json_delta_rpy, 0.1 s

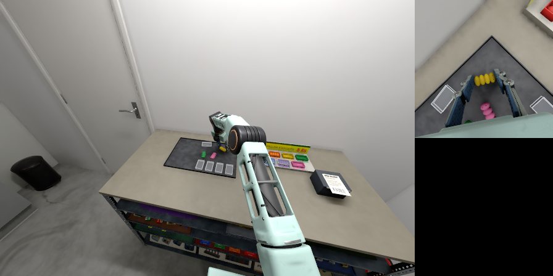R 752 177 35, 30 -17 -94, -51 -86 -1, 56. Base. Camera 6 151 665, 79 15 -60, 18 -98 0

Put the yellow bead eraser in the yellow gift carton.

{"arm": {"position": {"x": -0.2, "y": -1.6, "z": 8.4}, "grip": 0.38}}
